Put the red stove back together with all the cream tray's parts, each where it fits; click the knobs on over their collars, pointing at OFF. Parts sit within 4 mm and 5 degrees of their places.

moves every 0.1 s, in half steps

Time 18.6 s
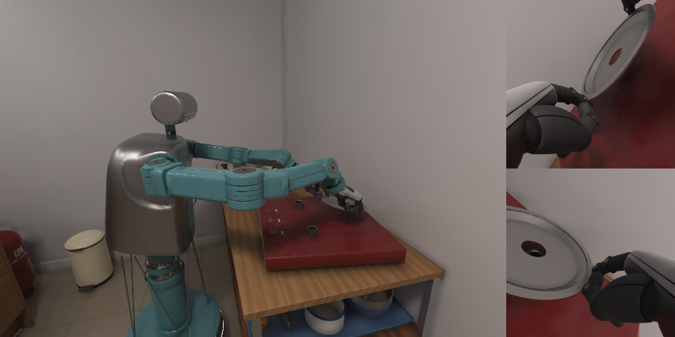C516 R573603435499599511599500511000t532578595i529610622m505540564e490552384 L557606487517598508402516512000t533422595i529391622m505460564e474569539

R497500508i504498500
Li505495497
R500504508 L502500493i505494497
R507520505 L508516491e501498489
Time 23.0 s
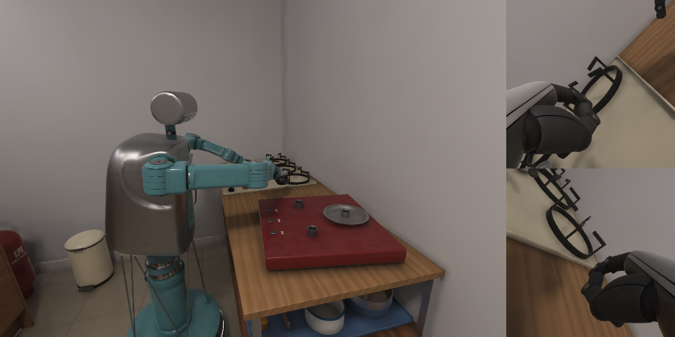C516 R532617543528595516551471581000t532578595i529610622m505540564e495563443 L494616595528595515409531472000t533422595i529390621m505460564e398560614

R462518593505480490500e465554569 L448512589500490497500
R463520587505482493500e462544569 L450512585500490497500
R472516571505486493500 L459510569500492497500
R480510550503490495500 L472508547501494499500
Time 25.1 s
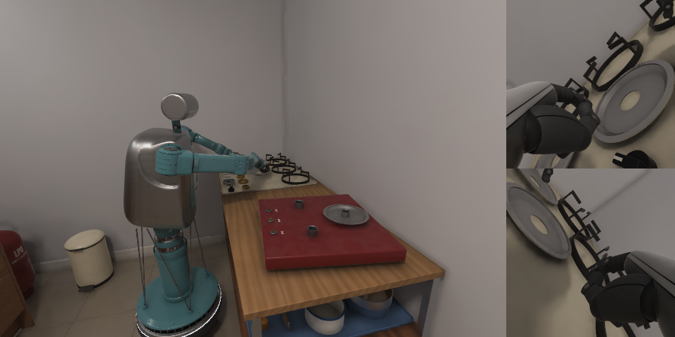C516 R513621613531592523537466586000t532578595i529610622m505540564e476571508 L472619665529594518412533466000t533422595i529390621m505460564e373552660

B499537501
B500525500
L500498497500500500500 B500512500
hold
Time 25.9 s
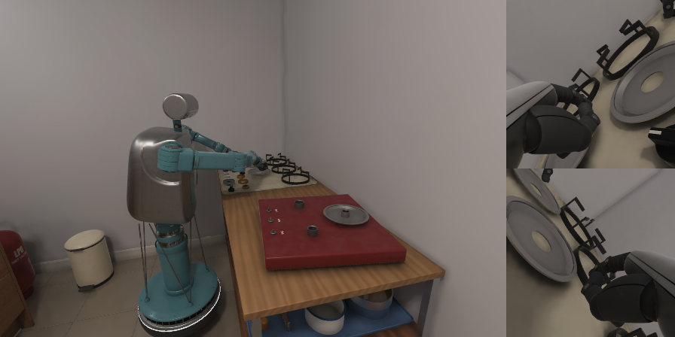C516 R511621622531592523537466586000t532578595i529610622m505540564e474571520 L470619674529594518412533466000t533422595i529390621m505460564e370552671

hold
R501520501 L501524501
R503540503 L503546503499500499500
R503546503 L505554503
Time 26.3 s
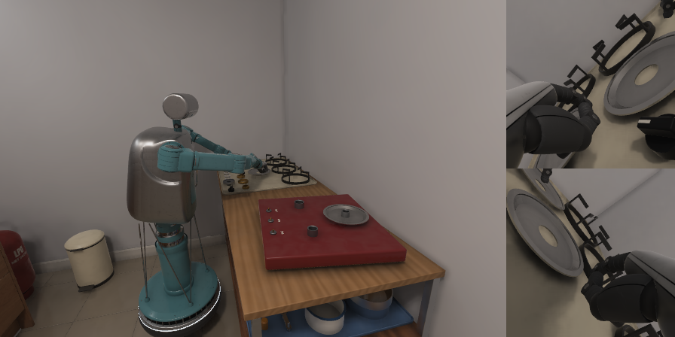C516 R511626623531592523537466586000t532578595i529610622m505540564e472574521 L471625674529594517412534465000t533422595i529390621m505460564e371554672

R503540503 L501550501
R501534501 L500542500
R500526500 L500530500
R500514500 L500518500
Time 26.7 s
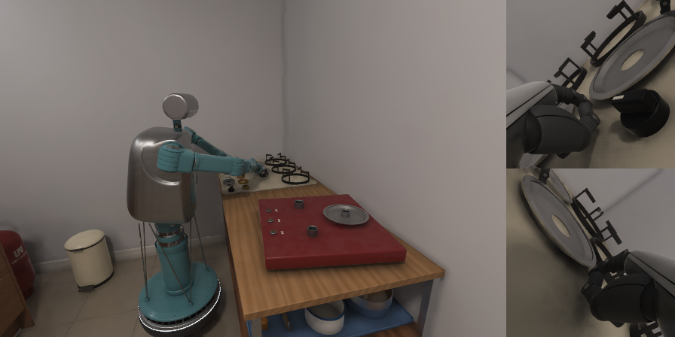C516 R511633623531592523537466586000t532578595i529610622m505540564e469577523 L471633674529594517412534465000t533422595i529390621m505460564e375557673

hold
hold
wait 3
L501498499
hold
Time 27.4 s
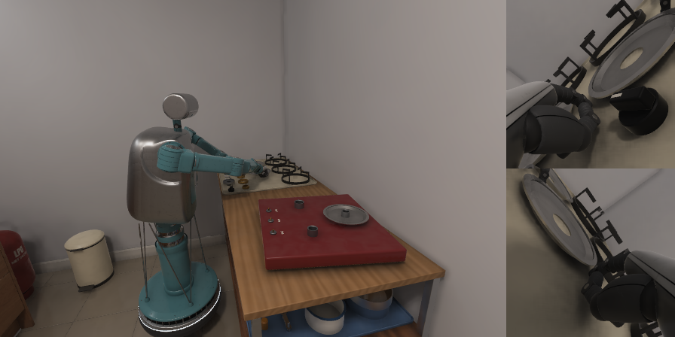C516 R511633623531592523537466586000t532578595i529610622m505540564e469578523 L471633674529594518412534465000t533422595i529390621m505460564e376557673

hold
hold
R494500508 L506500489
R486500515 L512500481
R488502513 L509500486
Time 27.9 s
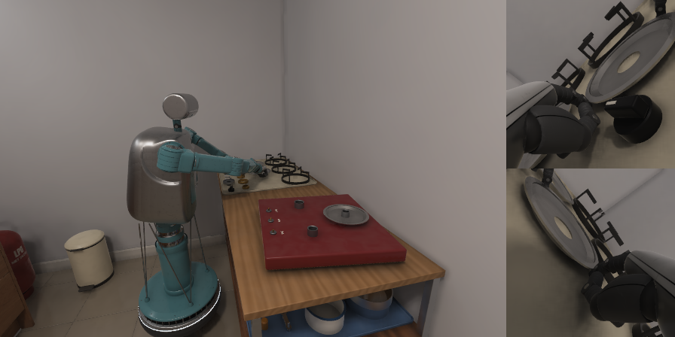C516 R510633624531592523537466586000t532578595i527609622m505540564e468578525 L472633672529594518413534465000t533422595i527390622m505460564e377558673

R493496507 L505496493
R496474498i503502499 L505474490
R498448489500500500500 L507450483500504500500i504499499
R499438463500504500500i504504498 L512440460501508499500i504498499
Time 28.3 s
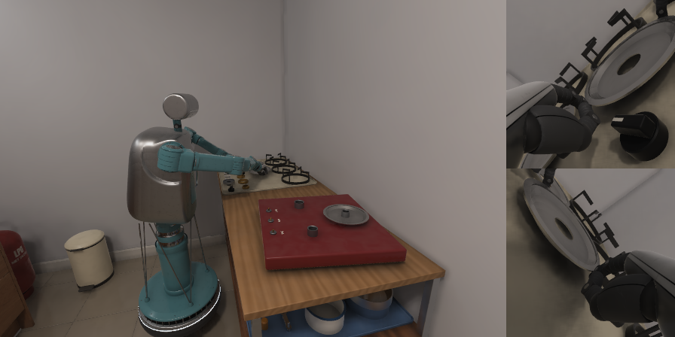C516 R510628623532592522539466586000t532578595i526607623m505540564e471575522 L473628671529594518413534465000t533422595i526392622m505460564e376557673

R501442438500506500500i505505498 L520442439500512500500i505498499
R502452421500508500500i505506498 L527452425500514500500i505497499
R502460415501508501500i505506498 L527462419500514500500
R501468414500508500500i506506497 L529468415500514500500i506497499
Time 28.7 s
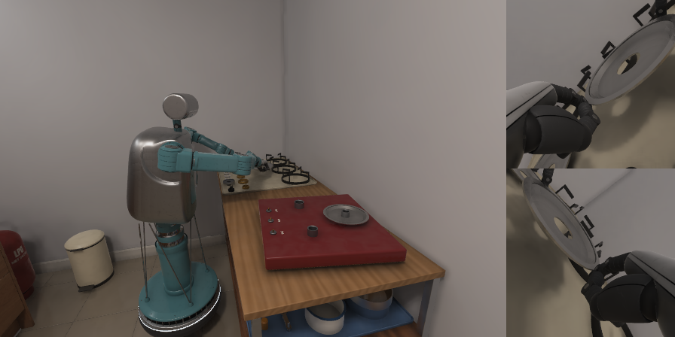C516 R512618607533592520545466582000t532578595i527608622m505540564e481571505 L478618657531594516411534471000t533422595i527391622m505460564e378557673

R502472412500508500500e523494415 L529474415500514500500i506497498
R502474412500508500500 L530478414500516500500
R501478411499508501500i506506497 L530480411500516500500i506497498
R501480411499510501500 L530480411500516500500i506497499e565520495
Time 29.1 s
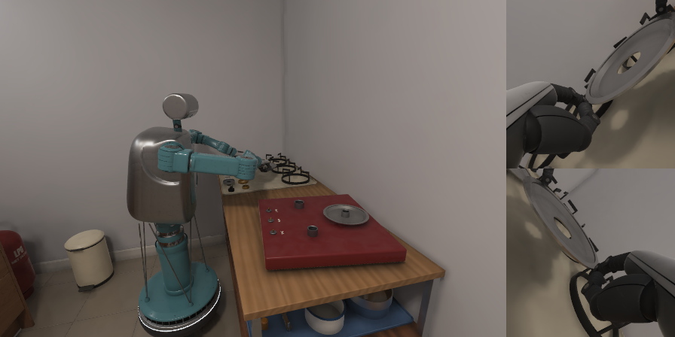C516 R514613587535592517552465578000t532578595i528609622m505540564e485570486 L484613640532594513409534478000t533422595i527391621m505460564e389562673

R501482414500510500500 L530484411500516500500i507497499
R502484412500508500500i506505498 L532484410500518500500
R502486412499508501500 L531486408500518500500i507497498
R501486414499508501500 L531486408500516500500
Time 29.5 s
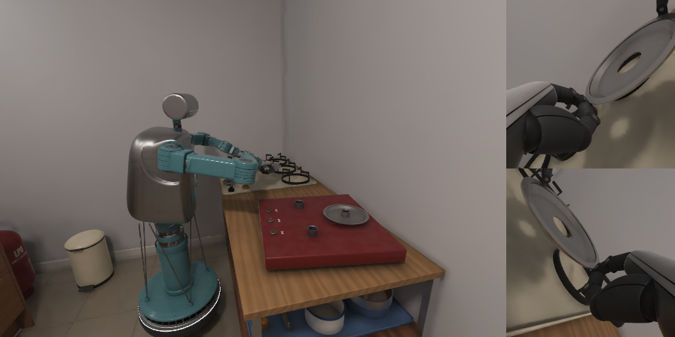C516 R515610567536592514559466573000t532578595i528609622m505540564e485568469 L490610623533594510407534487000t533422595i528391622m505460564e404567671

R502486415499508499500i507506497 L531488408500516500500i507496498
R502486415499508499500 L531490408500518500500e578514467
R502488415500508500500 L531490408500518500500e577510463
R502490415500508500500i507507497 L532490407500518500500e577510458
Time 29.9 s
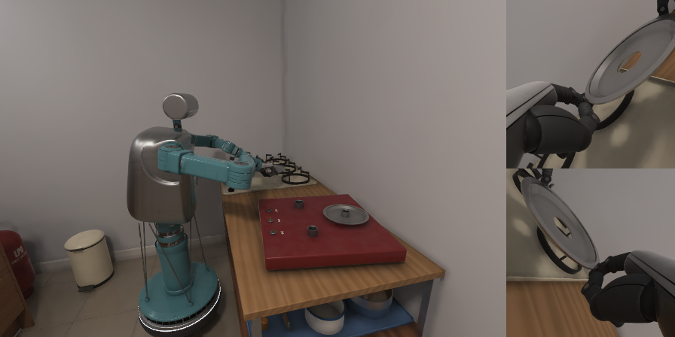C516 R517608547537592511566466567000t532578595i528609622m505540564e481566452 L497608605534594507406534494000t533422595i528390621m505460564e420571664

R502490415500506500500 L531492405501518499500e573512453
R503490417500506500500i507507497 L531492405501518499500i508497498e569510449
R503490417499508499500 L531492405500518500500e567508446
R502492418497508500500 L531494405500518500500e563508441
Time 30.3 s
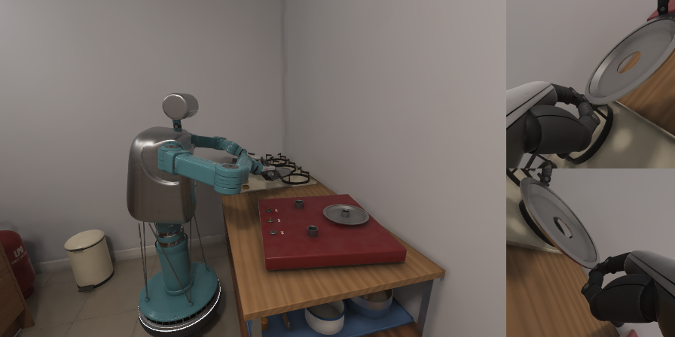C516 R519606528538592508571465561000t532578595i528610622m505540564e472564436 L504606587534594504406534503000t533422595i528390621m505460564e435573654

R503494417499506501500i508507496 L531496405500518500500e559504440
R503494417500506500500 L531494405500518500500e554500438
R503494419500508500500 L529496404501518499500e550500436
R503496419499508499500i507506496 L529498404500518497500e545500433
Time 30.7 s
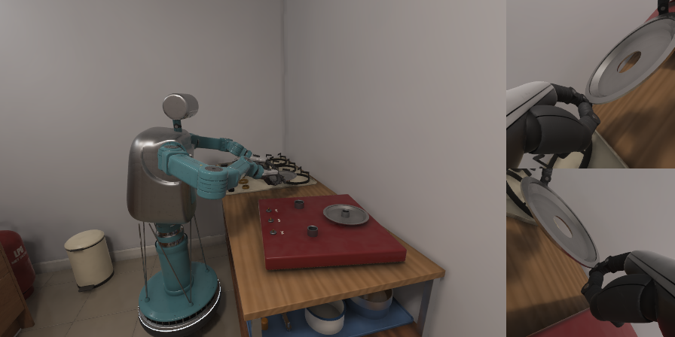C516 R520605508538592504577466554000t532578595i529610621m505540564e461561423 L511605569534594502407534511000t533422595i528390621m505460564e447574641

R503496419499506499500 L529498404499518499500
R503498419500506500500 L529498404500518500500
R506498420500508500500i507506497 L531500403500520500500i508497499
R507500421499508499500i507505498 L531500403500520500500e531494427
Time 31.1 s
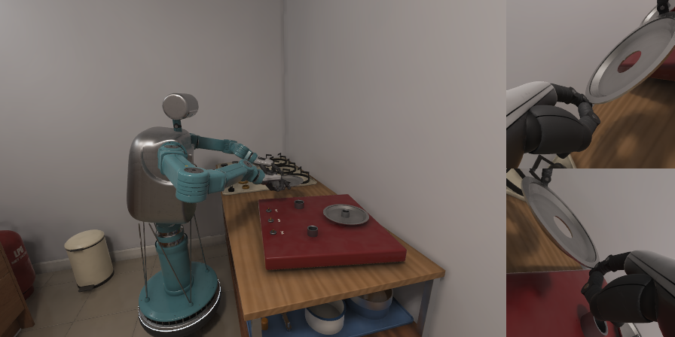C516 R522605489538592501581466547000t532578595i529610621m505540564e448559414 L518606551534594498408534519000t533422595i529390621m505460564e455574626

R507500421499508499500 L531500403500518497500e527490425
R504502421500506500500 L530502401500518497500e521492422
R504502421500506500500i508507497 L528504402499518499500i508498498e517494420
R507504424499508499500 L528506402500518500500
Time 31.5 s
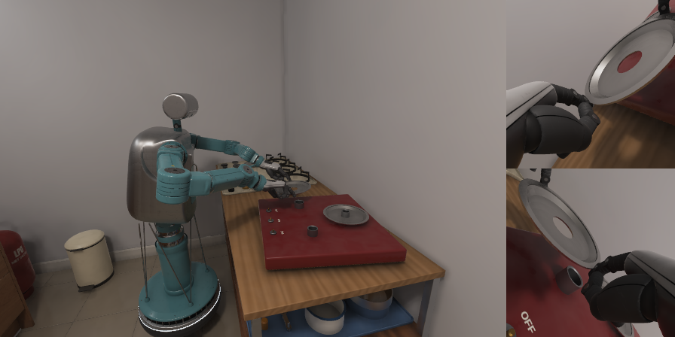C516 R524606470538592497585466540000t532578595i529609622m505540564e436557409 L526606532534594495410534527000t533422595i529391622m505460564e460573610

R508506428499508499500 L528506408501518499500
R506506444500504500500 L521504422500516497500i507495497
R504504462500500500500i507506496 L512504441499514499500
R502500485 L503502465i507495497
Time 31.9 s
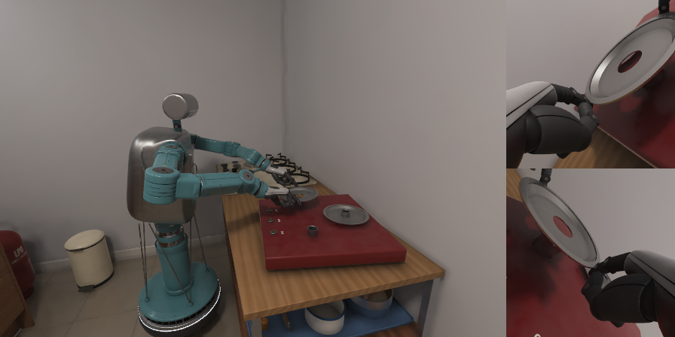C516 R525608456538592495588466534000t532578595i529610622m505540564e429555407 L531608518533594493412534534000t533422595i529391621m505460564e461572595

R501498501499496499500 L498500480
hold
hold
R495520512 L491520490
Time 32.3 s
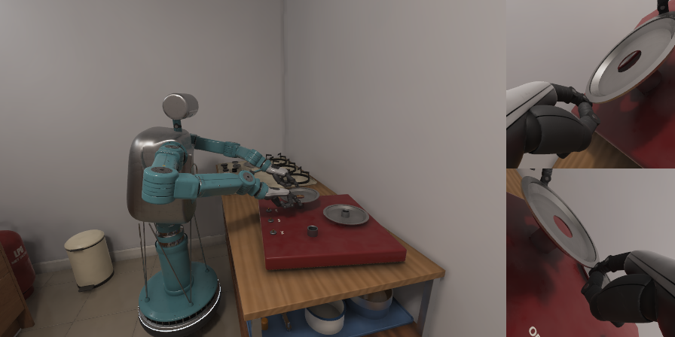C516 R525608455538592494588466534000t532578595i529610621m505540564e429555407 L532608517533594493412534534000t533422595i529390621m505460564e461572594

R491538514 L486540491
R492540512 L489542491
R498532510 L493532490i506497498e497512497
R499530511 L493528490e497508497
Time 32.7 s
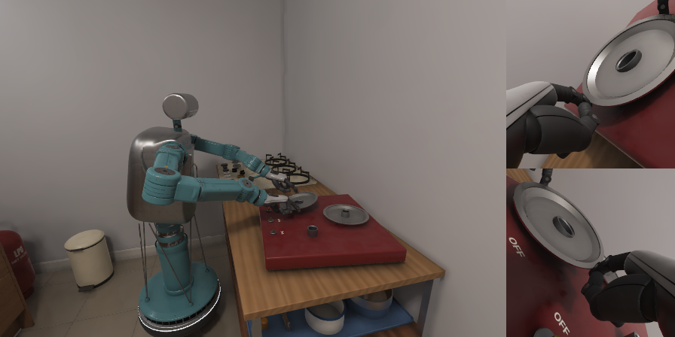C516 R524615455538592494588466534000t532578595i529610621m505540564e430556407 L531616517534594493412534534000t533422595i529389621m505460564e460577594

R499528511 L493528490i506498499e497510497
R499516511i506506497 L493518490
Ri506505498
Li506499500
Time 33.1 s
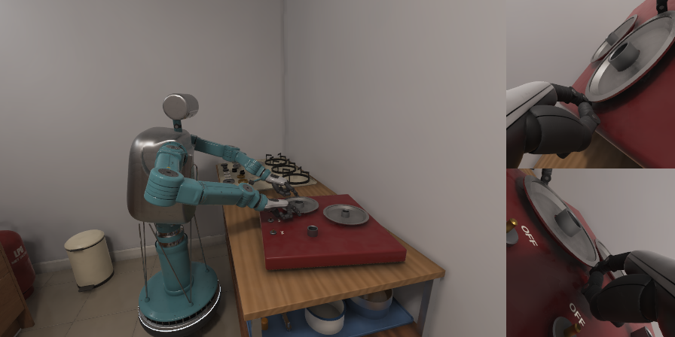C516 R524619455538592494588466534000t532578595i529612621m505540564e431557407 L531620517534594493412534534000t533422595i529389621m505460564e459578594

Li506499500
hold
Li506497498
Li506498498
hold
Li506499499
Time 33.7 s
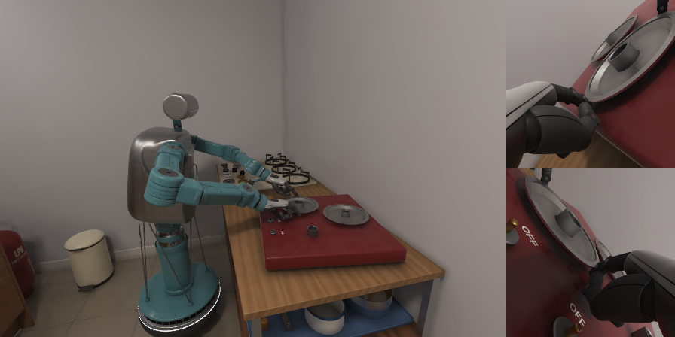C516 R524619455538592494588466534000t532578595i529611621m505540564e431557407 L531620517534594493412534534000t533422595i529389621m505460564e459578594

Li506500499
hold
Li506500500
Ri507504497 Li506500500
hold
Ri506503498
Ri506503498
R497498505 L496500496i506500499
R496498496i506503498 L497500505
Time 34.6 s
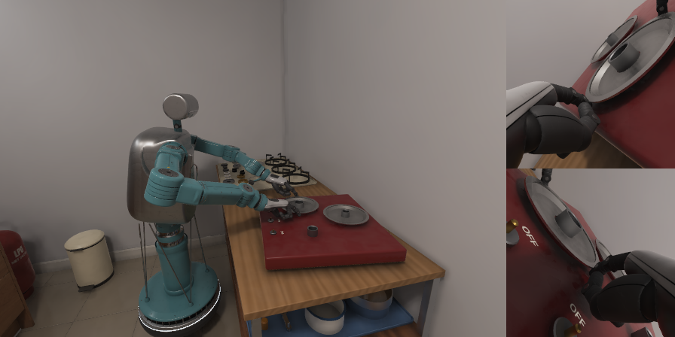C516 R524619455538592494588466534000t532578595i529611621m505540564e431557407 L531619517534594492413534534000t533422595i529390621m505460564e459578594

R495498486i506502499 L498500515
R497498484i504502499 L500500518
R498500486i501500500 L502500514i501500500
Ri496498502 L502500509i496500501
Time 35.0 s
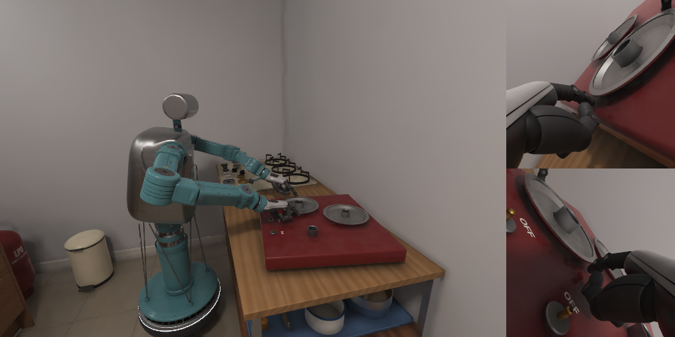C516 R524619452539592495587466536000t532578595i535613619m505540564e429556407 L531619520534594492413534536000t533422595i534390620m505460564e459578598

R500492497i495497502 L500488503i495500501
R500474500i495497501 L500464500
R500454500 L500446500i498501500
R500440500i499500500 L500446500
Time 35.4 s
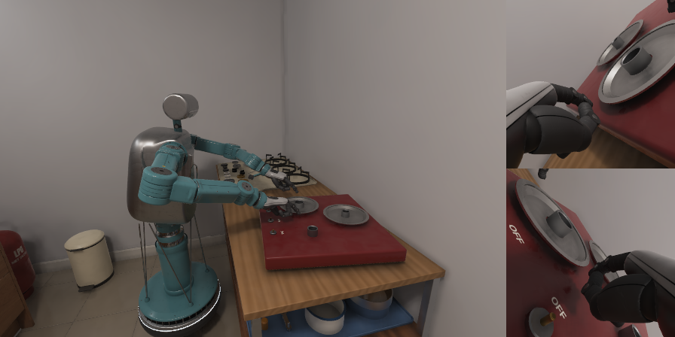C516 R524614452539592495587466536000t532578595i529609621m505540564e427555406 L531613520534594492413534536000t533422595i529390621m505460564e460575599

R500440500 L500460500e505474503
R500452500 L500480500e503482503
R499470499
R500486500
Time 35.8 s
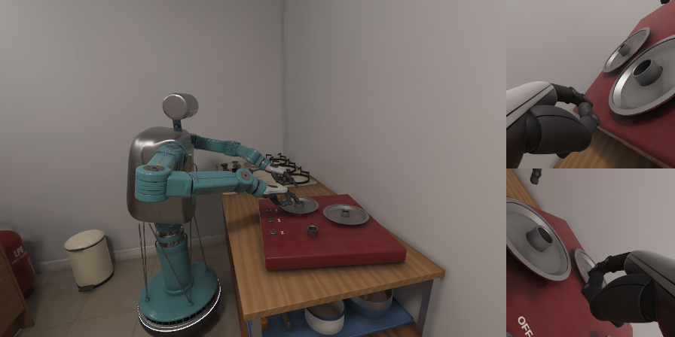C516 R523604452539592495587466536000t532578595i529610621m505540564e425553406 L531607520534594492413534537000t533422595i529391621m505460564e461572599

hold
hold
hold
B500500503
B501502512
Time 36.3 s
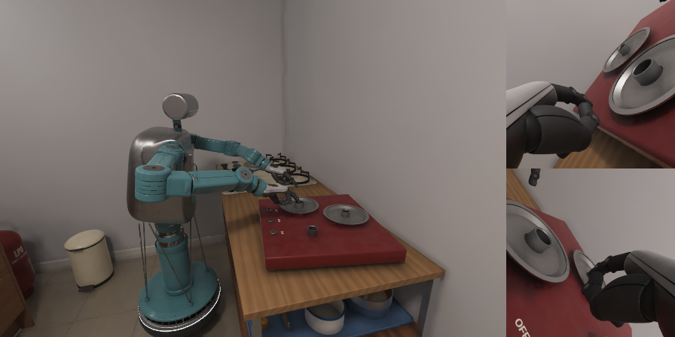C516 R524603452539592495587466536000t532578595i529610621m505540564e425553406 L531607521534594492413534536000t533422595i529391621m505460564e461572600

B501505526
B501507540
B502510552
B502512561
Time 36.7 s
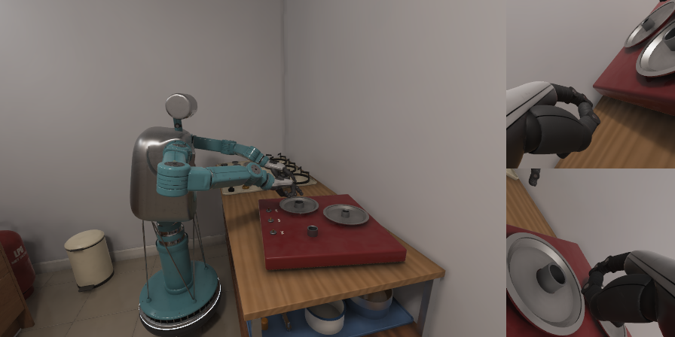C516 R532603473539592500582466546000t532578595i529610621m505540564e439553416 L531607542534594496410534526000t533422595i529391621m505460564e453572612

B502513567
B502513570
B502513570
B502512567
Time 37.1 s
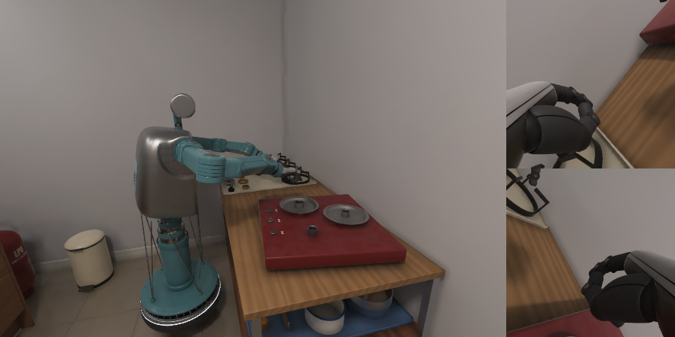C516 R541603514538592508570466562000t532578595i529610621m505540564e463553438 L525607581534594503406534506000t533422595i529391621m505460564e433572633

B502511561
B502510552
B501508540
B501505527
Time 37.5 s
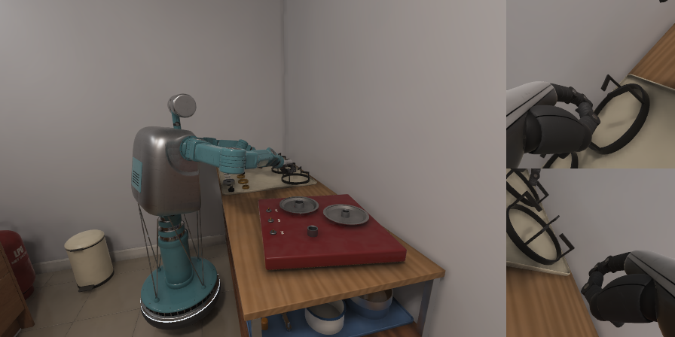C516 R542603547536592514559466573000t532578595i529610621m505540564e477553459 L515608610533594509406534491000t533422595i529391621m505460564e416572646

B500502513
hold
hold
hold
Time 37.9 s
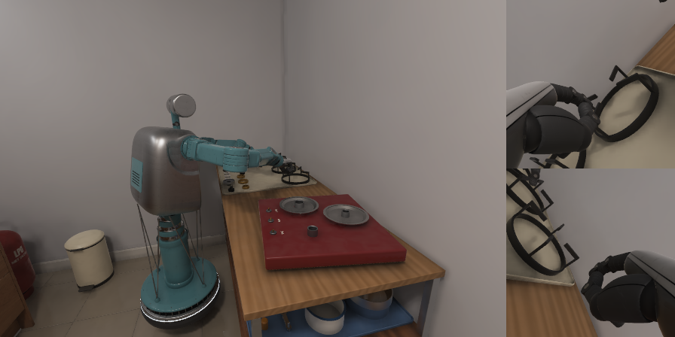C516 R541603551536592515557466574000t532578595i529610621m505540564e478553461 L513607613533594510407534488000t533422595i529391621m505460564e413572647

hold
hold
hold
R490504528 L487502528499498501500
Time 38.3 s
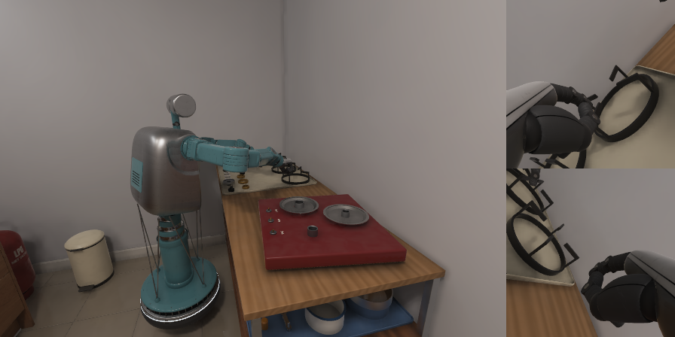C516 R541603551536592515557466574000t532578595i529610621m505540564e478553461 L513607614533594510407534488000t533422595i529391621m505460564e414572647

R481508557500498500500 L474504558497494503500
R473510583500496500500 L466508584497492503500
R468512596500496500500 L459508595497490503500e451500562
R466514603500496500500 L456508601496490504500
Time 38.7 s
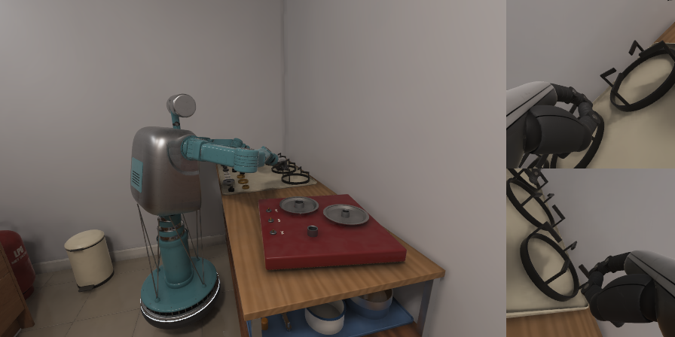C516 R535606570535592516556466576000t532578595i529610621m505540564e488557471 L505609632531595510407532482000t533422595i529391621m505460564e405573659

R464514604500496500500 L456508604497490505500
R466514603500496500500 L458510602497490505500
R466514603500496500500 L456510601496490504500e442494546
R466514603500496500500 L455510602496490504500e442492544
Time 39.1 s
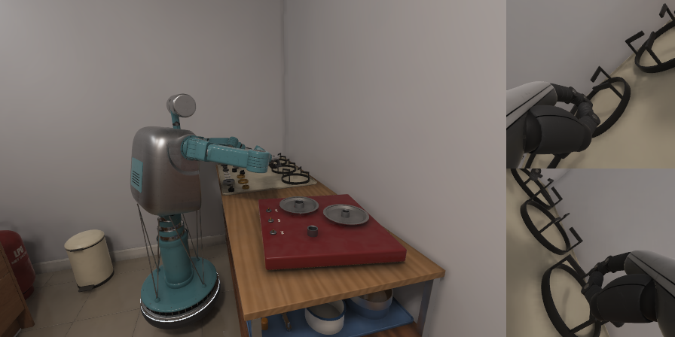C516 R527609592535592517553466577000t532578595i529610621m505540564e499564489 L495611654527596509408529474000t533422595i529391621m505460564e393572670

R465512601e533522600 L455508602496490504500e444494539
R465514601500496500500e524520602 L456510601496490504500e446494532
R466514603501496499500e516520601 L458508602496488504500e449492527
R466514603501496499500 L456510601496488504500e452492524
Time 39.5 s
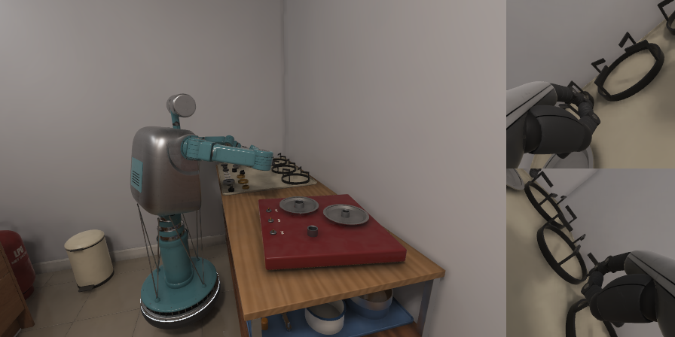C516 R519612614535592518551466579000t532578595i529610621m505540564e504568511 L485613676524597508410525465000t533422595i529391621m505460564e381571677

R466514603500496500500 L455512602496490504500
R466514603500496500500 L456510604494490503500
R465512601501496499500 L456508601494490503500
R465514601501496499500 L456512601496490504500
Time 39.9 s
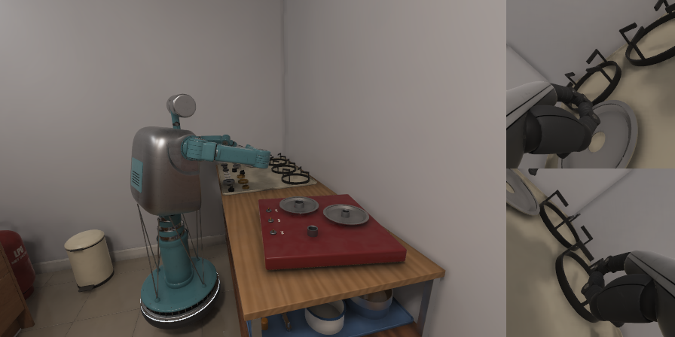C516 R512615636534592518549466580000t532578595i529610621m505540564e502572534 L475615698521598505412521458000t533422595i529391621m505460564e371570681

R465516601500496500500 L456512601497488503500
R465516601500494500500 L456512601496488501500e481492506
R466514603 L458512597496490501500e488492505
R467514602501496499500 L466510579497492503500
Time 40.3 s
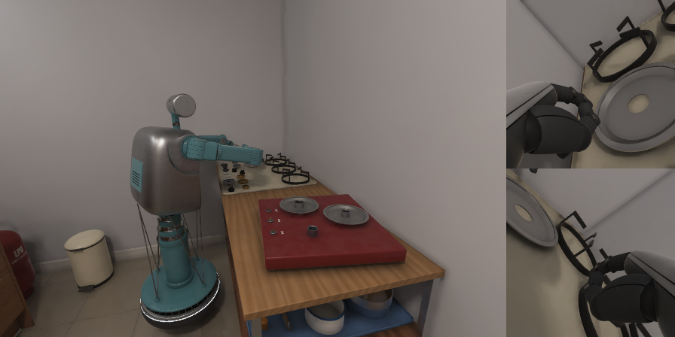C516 R504618658533592519547466582000t532578595i529610621m505540564e494574555 L465618719519598503415518451000t533422595i529391621m505460564e367569682

R468514596501496499500e444496588 L476510554497494503500
R475510576503496500500e451484571 L488504529
R481508554
R493504528
